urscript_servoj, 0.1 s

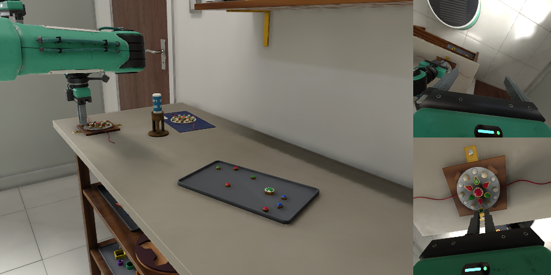R joints 85 -5 -97 79 -93 83 98, 525 169 838, 0 -1 -100, -24 -97 1, 11. L joints 152 72 -129 119 115 -100 43, 427 391 1112, 0 0 -100, 0 100 0, 110. Torso joints 571. Base. Camera -57 -948 1174, 70 64 -32, 67 -74 0
servoj([1.4917, -0.0894, -1.6960, 1.3725, -1.6282, 1.4455, 1.7151]) # right
rq_move(229) # right
servoj([2.6567, 1.2523, -2.2557, 2.0831, 2.0053, -1.7454, 0.7591]) # left
rq_move(0) # left
set_torso([0.571])
set_base([0.000, 0.000, 0.0000])

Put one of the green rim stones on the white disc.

servoj([1.4852, -0.0879, -1.7015, 1.3748, -1.6387, 1.4343, 1.7264]) # right
rq_move(234) # right
set_base([0.000, 0.000, 0.0003])
